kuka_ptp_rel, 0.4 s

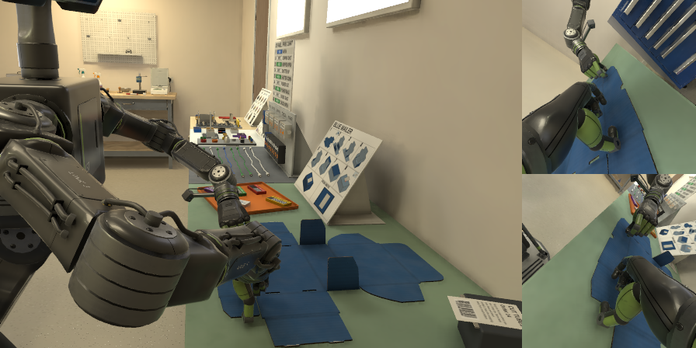R joints 71 55 -97 110 98 -38 -49, 390 -129 -1, 9 6 -99, 1 100 6, 31, tips 16 15 108, 16 77 107, 6 43 74, -10 40 66, -21 39 60. L joints 54 56 -82 107 115 -32 -77, 396 90 10, 18 -34 -92, 7 94 -33, 29, tips 16 -17 107, 16 -77 108, 6 -43 74, -10 -40 66, -21 -39 60. Torso joints 452. Base. Camera 273 -841 473, 19 95 -26, 98 -18 4

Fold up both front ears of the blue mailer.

R: PTP_REL {A1 0.29, A2 0.10, A3 0.14, A4 0.34, A5 -0.10, A6 -0.29, A7 0.46}
R: GRIP(15.0)
R: SET_thumb({thumb_x 0.1, thumb_y 2.5, thumb_z -1.2})
L: PTP_REL {A1 -0.08, A2 0.05, A3 0.07, A4 -0.02, A5 0.12, A6 -0.04, A7 -0.16}
L: GRIP(29.0)
